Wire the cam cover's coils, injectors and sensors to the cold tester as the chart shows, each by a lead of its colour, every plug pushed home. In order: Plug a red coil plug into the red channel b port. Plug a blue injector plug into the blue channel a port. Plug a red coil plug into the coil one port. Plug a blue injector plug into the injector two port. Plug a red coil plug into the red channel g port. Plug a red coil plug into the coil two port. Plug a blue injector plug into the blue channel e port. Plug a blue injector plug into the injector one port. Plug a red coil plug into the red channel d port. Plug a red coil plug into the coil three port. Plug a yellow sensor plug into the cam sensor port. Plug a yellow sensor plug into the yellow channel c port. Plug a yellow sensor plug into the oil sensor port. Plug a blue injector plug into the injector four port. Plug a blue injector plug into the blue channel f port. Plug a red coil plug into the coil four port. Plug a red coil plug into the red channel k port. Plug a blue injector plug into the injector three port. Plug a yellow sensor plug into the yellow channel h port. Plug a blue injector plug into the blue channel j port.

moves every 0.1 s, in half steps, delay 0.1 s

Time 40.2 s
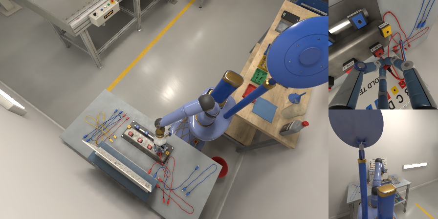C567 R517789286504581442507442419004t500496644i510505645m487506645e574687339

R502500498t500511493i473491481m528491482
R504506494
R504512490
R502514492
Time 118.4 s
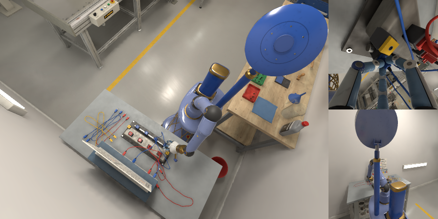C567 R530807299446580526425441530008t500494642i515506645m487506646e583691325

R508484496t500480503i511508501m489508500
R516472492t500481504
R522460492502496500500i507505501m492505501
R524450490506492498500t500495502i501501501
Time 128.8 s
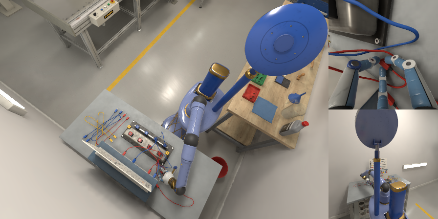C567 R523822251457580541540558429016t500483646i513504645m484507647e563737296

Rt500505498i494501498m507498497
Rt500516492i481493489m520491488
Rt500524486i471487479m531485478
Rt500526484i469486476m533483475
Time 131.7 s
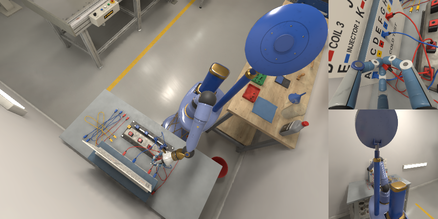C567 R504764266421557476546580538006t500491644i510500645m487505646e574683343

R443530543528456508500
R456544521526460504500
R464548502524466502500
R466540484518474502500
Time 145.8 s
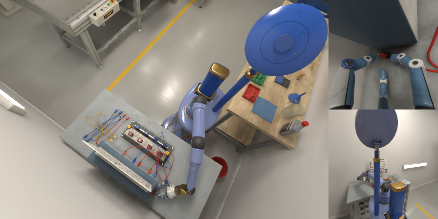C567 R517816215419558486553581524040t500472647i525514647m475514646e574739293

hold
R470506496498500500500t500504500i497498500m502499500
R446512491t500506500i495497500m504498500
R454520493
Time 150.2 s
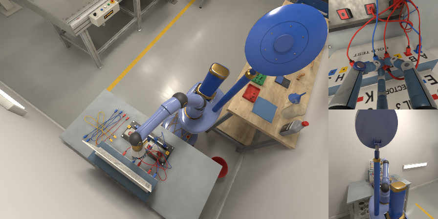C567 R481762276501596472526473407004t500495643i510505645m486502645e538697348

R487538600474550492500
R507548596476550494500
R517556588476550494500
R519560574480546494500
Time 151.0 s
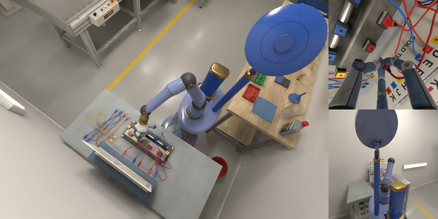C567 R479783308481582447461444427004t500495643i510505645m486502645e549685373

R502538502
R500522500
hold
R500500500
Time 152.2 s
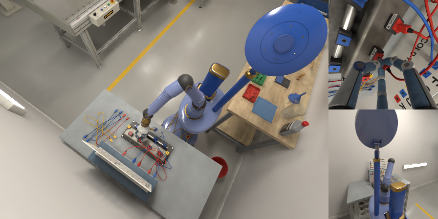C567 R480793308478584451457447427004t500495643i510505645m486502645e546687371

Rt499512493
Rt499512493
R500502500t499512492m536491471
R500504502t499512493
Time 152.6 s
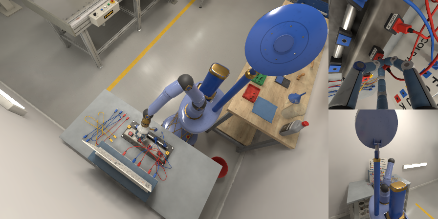C567 R480793308478584451457447427004t500494643i510505645m486502645e546687371

R498506502t499512493
R498508502t499512493
R500508500t499512493
R500506500t498512493
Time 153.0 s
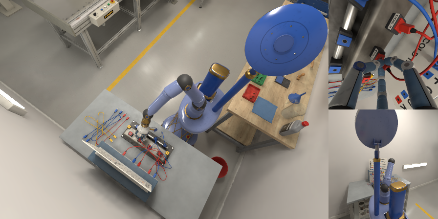C567 R480794309478584451457447427004t500495643i510505645m486503645e545688371

R500504500t498511493i472487479
Rt498511493m536491471
Rt498511493
R500502500t498511493
R500506500t498511493
R500510500t498511494
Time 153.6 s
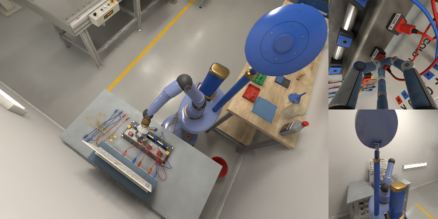C567 R480795309478584451457446427004t500495643i510505645m486503645e544688371

R500514500t498511494m535491472
R500516498t498510494
R500518498t498510494
R500518498t498509494
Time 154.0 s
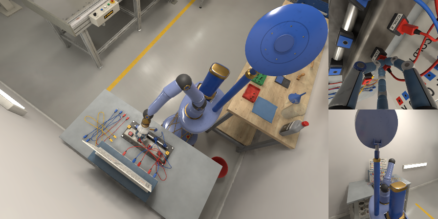C567 R480796309478584451457446427004t500495643i510505645m487503645e543688372

Rt498509495m535491472
R500514498t498509495
Rt498508495i471486478
Rt500515489i472484478m529487479
R500512498t500512492i478487484m523490485
R500508498t500504498i492495496m508496496
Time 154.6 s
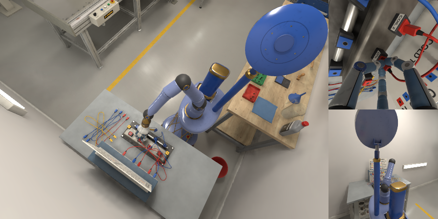C567 R480797309478584451457446427003t500497642i510506645m486504644e543689372

R500504498t500499501i500500501m501500500
R500502498t500498501i501501500m499500500
R498498498t500497500i501501500m499501500
Rt500497500i502502499m499501499
R500496500t500491501i505504500m496504500
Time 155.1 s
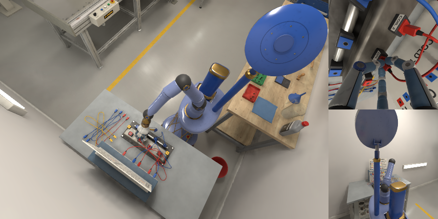C567 R480797309478584451457446427008t500495643i512506646m484505645e543689372

R502488506t500480503i512508501m489509501
R506476510t500480503m489509502
R508464516t500487502m493506501
R510454520t500495501m499502501
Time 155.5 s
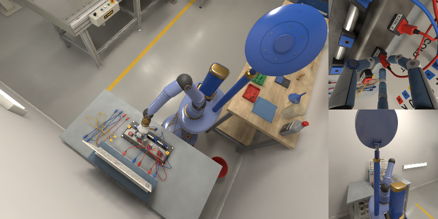C567 R480794310478584451457446427033t500477645i521512646m476512646e545687372

R510438520m502500500
R508424520
R504422514m501500500
R502430508
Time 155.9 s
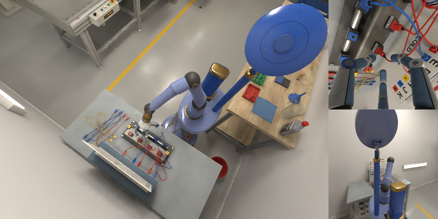C567 R482781314478584451457446427040t500473646i525514646m475514646e556682372

R500458502
R500486502
hold
hold
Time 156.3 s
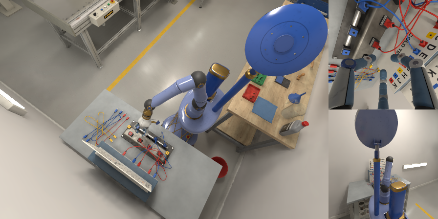C567 R483771316478585451457447427040t500472646i525514646m475514646e562680372

B500499500
B501494500
B504485500
B506475500
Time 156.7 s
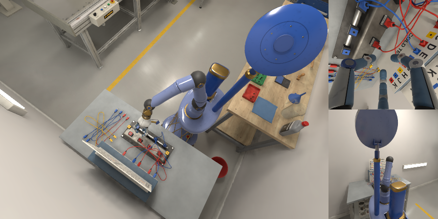C567 R482771316478584451457447427040t500472646i525514646m475514646e561680373

B508466500
B510457500
R498500500 B512450500
B514445500
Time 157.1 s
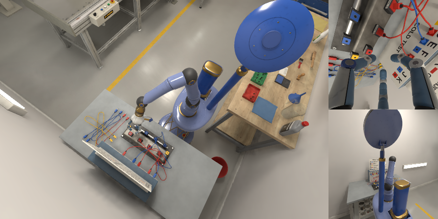C567 R468771321478584451457447427040t500472646i525514646m475514646e547680377

B515442500
B514441500
B514441500
B514444500
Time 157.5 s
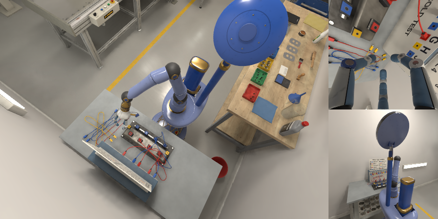C567 R443771329478585451457447427040t500472646i525514646m475514646e523680385

B512449500
B510456500
B509463500
B507473500
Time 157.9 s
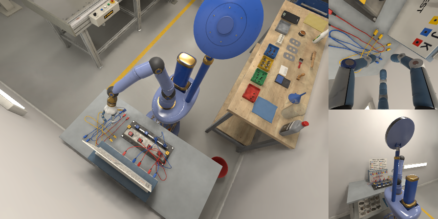C567 R422771337478584451457447427040t500472646i525514646m475514646e501680393

B504483500
hold
hold
hold
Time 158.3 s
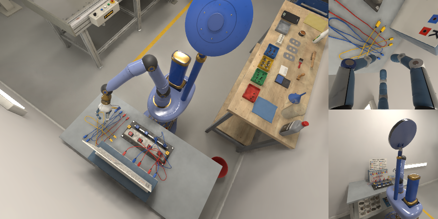C567 R414771339479584451457447427040t500472646i525514646m475514646e493680396

hold
hold
hold
R498512494498506492500
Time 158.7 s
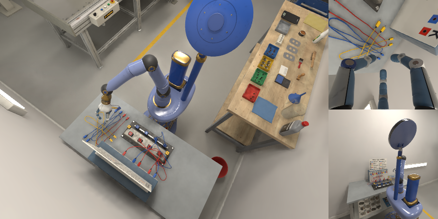C567 R414771339478584451457447427040t500472646i525514646m475514646e493680396

R496524488494512484500
R494528484492520476500
R496528484492526468500
R494528482492530462500
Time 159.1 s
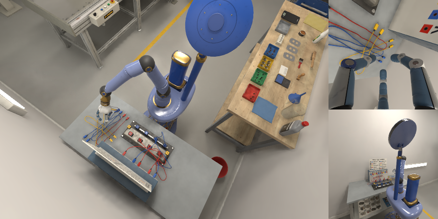C567 R413775337483585450445450433040t500472646i525514646m475514646e488682395

R492530482490532460500
R492532482492532460500
R492530482494532460500
R492530480497532458500
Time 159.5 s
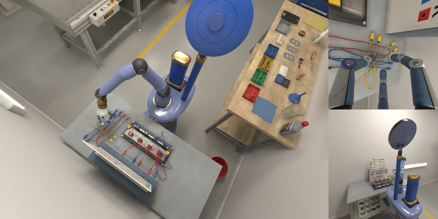C567 R412782333497585447419467452040t500472646i525514646m475514646e478687393

R492532482499532458500
R490532482501532458500
R492530480503532458500
R492530480505532458500
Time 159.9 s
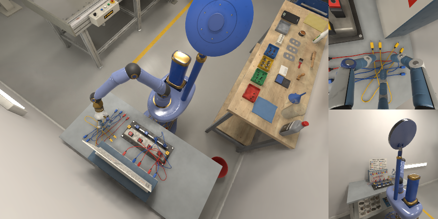C567 R411789329511583446403496475040t500472646i525514646m475514646e467694389

R492532482507530458500
R494532482507530458500
R494534482509530458500
R496532482511530458500
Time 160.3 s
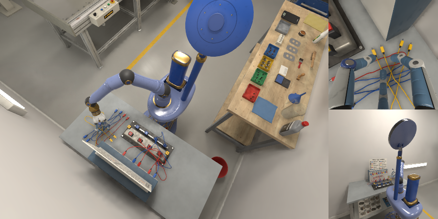C567 R410795325525580445404529498040t500472646i525514646m475514646e458704384

R496534484513530458500
R498534484515528458500
R498534486515528458500
R498534486516526460500
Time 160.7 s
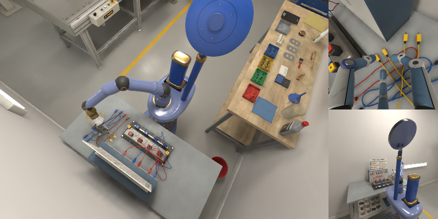C567 R409802321539575446421557522040t500472646i525514646m475514646e450715379

R500532488516524462500
R502530488514520468500
R504528490512514476500
R504532490508508486500
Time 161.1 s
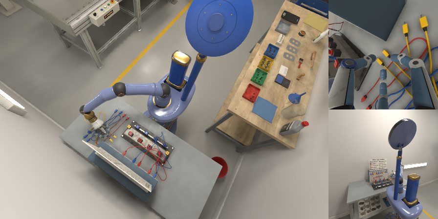C567 R409809318550569447445572543040t500472646i525514646m475514646e445727375

R506534492504506492500
R504522496
R502506498
hold
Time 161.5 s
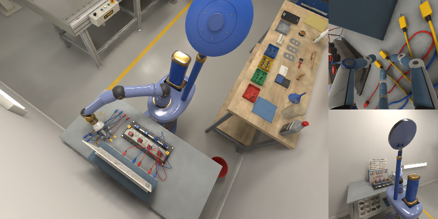C567 R410815317552567448453574548040t500472646i525514646m475514646e443733373

hold
R512502488t500502500i498499500m502499500
R524506476498498500500t500504500i496498500m504498500
R524508474
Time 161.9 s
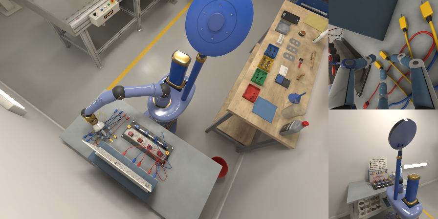C567 R411816315552567447453574548039t500473646i524514646m476514646e443732373

R520508480500498500500t500504500i496498500m504498500
R512508488t500504500i496498500m504498500
R504508496500498500500t500504500i496498500m504498500
R500512500i496498499m503498499
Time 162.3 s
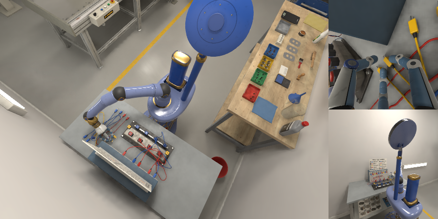C567 R416817311553567448452574547029t500478646i520512646m480512646e444731371

R500514500t500509496i488493494m512493494
R500514500t500501499i498499499m502499499
R500514500t500506498i492495497m508495497
R500512502t500508497i488494494m512494494
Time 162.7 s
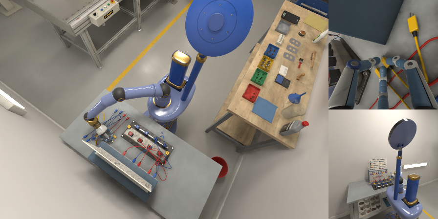C567 R416820311553567448452574546014t500485644i513507644m487507644e444734370

R500508500i488494494m512494494
R500504500t500494503i504505503m496505503
Ri506508504m494508504
Ri506509504m494509504
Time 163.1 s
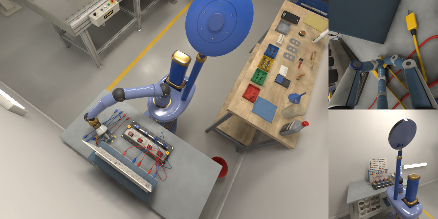C567 R415822311553567448452574546008t500490642i513503643m487503643e443735370

hold
Ri503505502m497506502
Rt500505500i492497500m508497500
Ri490496498m510496498
